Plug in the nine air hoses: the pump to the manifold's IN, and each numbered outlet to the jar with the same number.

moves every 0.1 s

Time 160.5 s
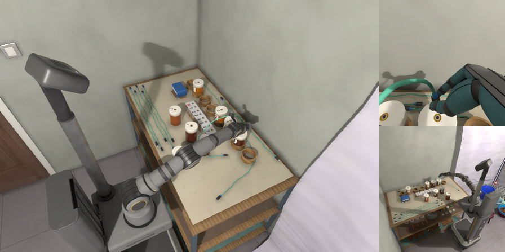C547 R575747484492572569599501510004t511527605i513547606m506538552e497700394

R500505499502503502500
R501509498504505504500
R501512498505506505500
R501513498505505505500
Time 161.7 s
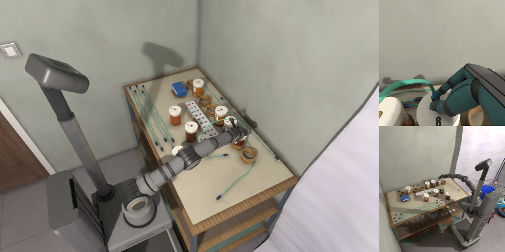C547 R576756483494566575600507502004t511527605i513547606m506538552e497703395

R500503499
R500503499t502518494i503484494
Rt502520492i503481492
Rt503523491i504479490
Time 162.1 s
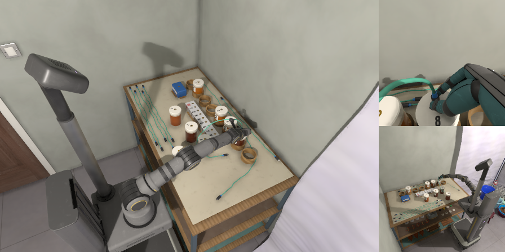C547 R576757483494566575600507502003t511527605i516547607m506538552e498703395

Rt503524490i503477489
Rt503526489i502475487
Rt505527488i504474486
hold
hold
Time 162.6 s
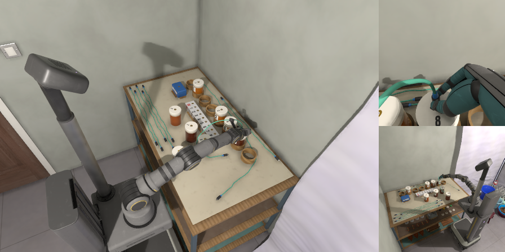C547 R576757483494566575600507502002t511527604i514547606m506538552e498703395

R501502500498500501500t506531485i506471483
R501503501497500501500t506533483i506468481
R500505501496500502500
R500507501496500502500
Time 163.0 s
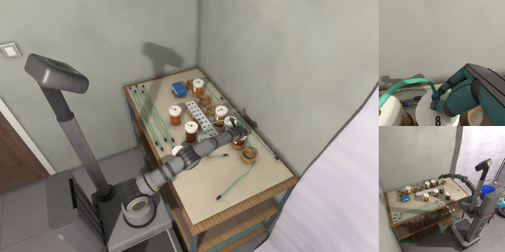C547 R576757484493567574600508501002t511528604i514547606m506538552e497704396

R499510500
R500513500
R500513500
R500513500
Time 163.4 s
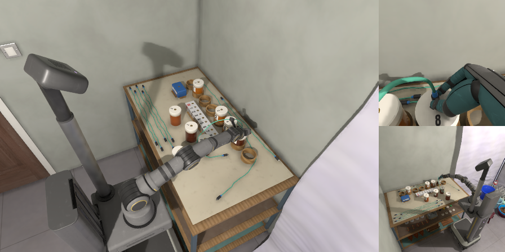C547 R576758484493569573600509501002t512528604i514547606m506538552e497705397

hold
hold
hold
R499509500500500501500
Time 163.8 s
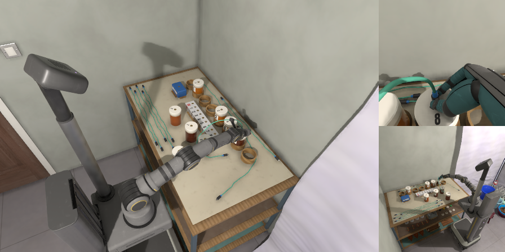C547 R576759483493569572600509501002t512528604i514547606m506538552e497706397

R499510501
R499511502
R499512501
R498512500
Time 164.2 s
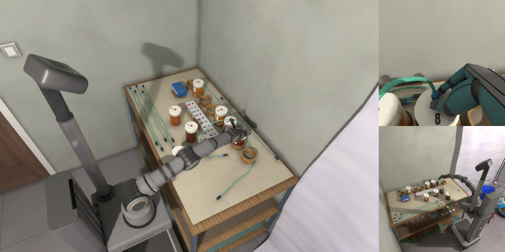C547 R576759483493568573600509501002t512528604i514547606m506538552e497706397

R499512499i506467479
R500512499
R501511500
R502510501
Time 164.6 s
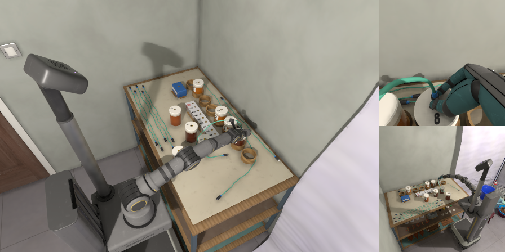C547 R576759483493568573600509501002t512527604i515546606m506538552e497706396

R501507501
R500503501
R499501501
R500500500
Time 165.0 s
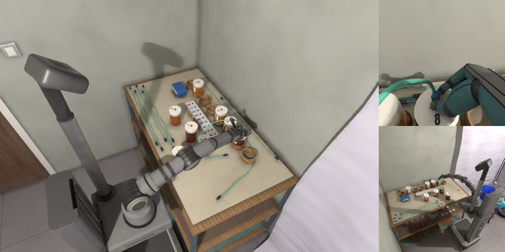C547 R576759483493568573600510501002t511527604i514546606m506538552e497706396

R500500500
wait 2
Rt503518494i502482492
Rt501500500i500499500
Rt500499500i499501500
R500500499t500498500i499501500
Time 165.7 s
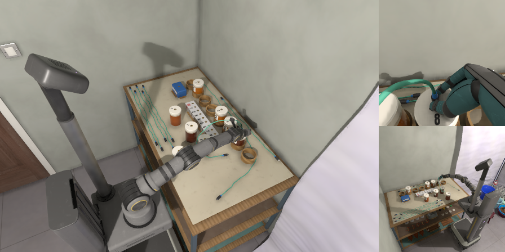C547 R576759483492569572600510501005t511525605i515548606m506538552e497705396

R500498497i499502499
R500494492t500498499i500502499
R501488486t501493500i499510499m500499504
R501480481t501494500i498511499m500499505
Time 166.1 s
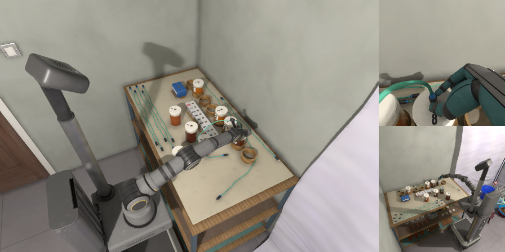C547 R576758482492569572600510501009t511523604i514551605m506538553e497703395

R501469477t501497500i498508500
R497459476t501500500i499503500m500500505
R493450479t501501500m500500505
R489446484t501501500i500499500m500500502
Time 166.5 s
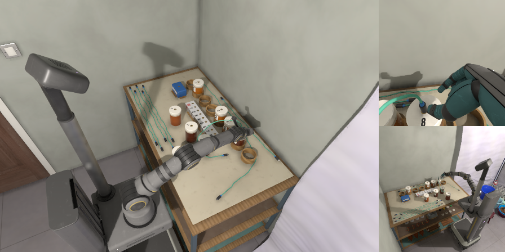C547 R575745474493568573600510501016t512520604i513559605m506537559e496691388

R488450490m500500502e486470485
R490459492m500500502e489478488
R494475495
R497487497
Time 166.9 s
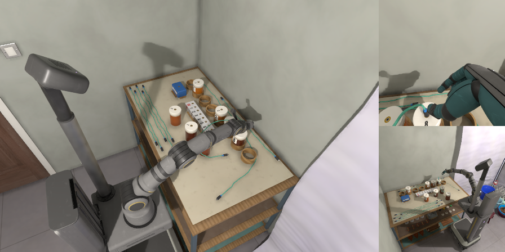C547 R572730471493569572600509501015t513520604i513559605m506536562e491682383

hold
hold
hold
R496499499498497500500
R492499498495494499500
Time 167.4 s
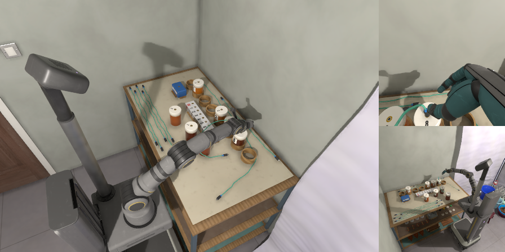C547 R571729471492569572600510502015t513520604i513558605m506536562e491682383

R485498496491489498500
R481498495488486498500
R479497494487483497500
R479497493486482496500
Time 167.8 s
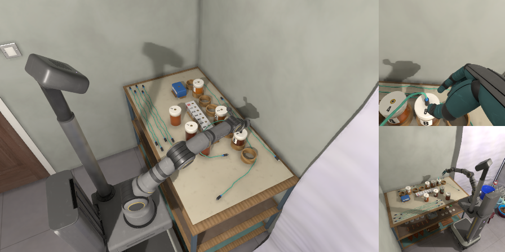C547 R565729469484577561598508515015t513520604i513558605m506536562e490680381

R480497491486482496500
R481497491486483495500
R483497490487483495500
R485498489487483494500
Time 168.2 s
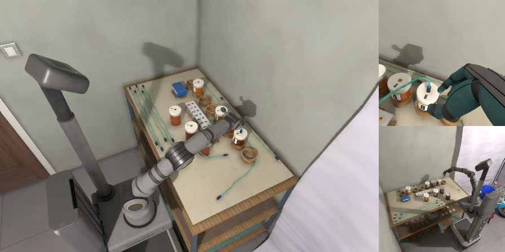C547 R558729466478587543594506534015t513520604i513558605m506536562e489677379

R487498489488483493500
R488498489488483492500
R489498489488483492500
R491498488488483492500
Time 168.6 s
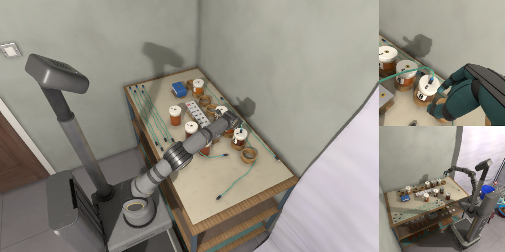C547 R553728461480594526585504552015t513520604i513558605m506536562e488676377

R493498489489483491500
R494498489490483490500
R495498490490483490500
R496498491491484489500
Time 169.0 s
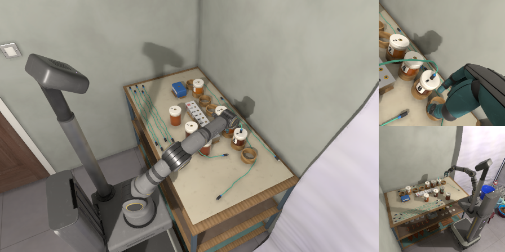C547 R551728457487599510573503568015t513520604i513558605m506536562e487674375

R497498492491484489500
R498499493492484488500
R500499494492483488500
R501499494492483487500
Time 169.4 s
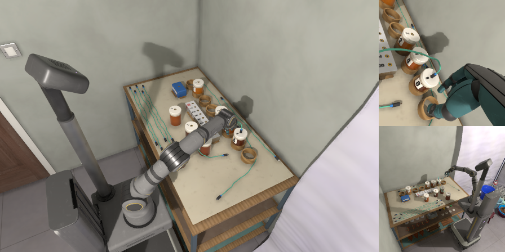C547 R551728454501600498559501581015t513520604i513558605m506536562e485672374

R501499496493483487500
R501499498494484487500
R501499499495484487500
R502499500496484486500
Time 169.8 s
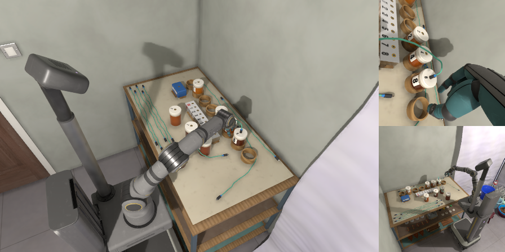C547 R552727453518598492542500591015t513520604i513558605m506536562e485672373

R502499502496483486500e501499492
R502500503497483485500
R502500505498484485500
R501500506499484485500
